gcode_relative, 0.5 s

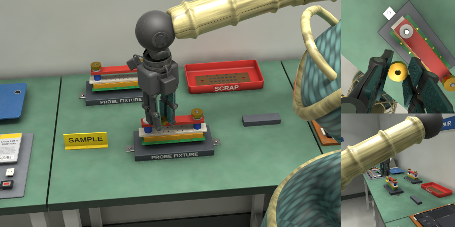R 654 -49 135, -1 0 -100, 1 -100 0, 27. Camera -243 524 963, 66 -44 -61, -57 -82 -3

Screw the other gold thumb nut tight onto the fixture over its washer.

G91 G1 X35.6 Y-3.7 Z-0.4 A-0.1 B0.2 C27.2 S19.1
